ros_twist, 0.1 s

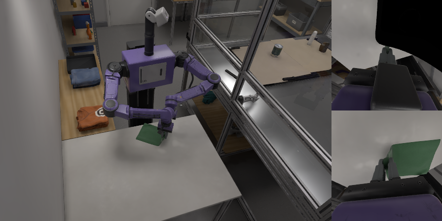R 472 -43 97, 0 -1 -100, -61 -79 1, 14. L 375 30 94, 0 -1 -100, -61 -79 1, 4. Base. Camera 1357 -528 1329, -63 34 -70, 41 91 7

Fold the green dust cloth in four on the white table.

right_twist: {linear: {x: -0.044, y: -0.061, z: 0.023}, angular: {x: -0.04, y: 0.03, z: 0.00}}
right_gripper: {position: 0.008}
left_twist: {linear: {x: -0.037, y: -0.053, z: 0.020}, angular: {x: -0.04, y: 0.03, z: 0.00}}
left_gripper: {position: 0.000}
cmd_vel: {linear: {x: 0.000, y: 0.000}, angular: {z: 0.00}}
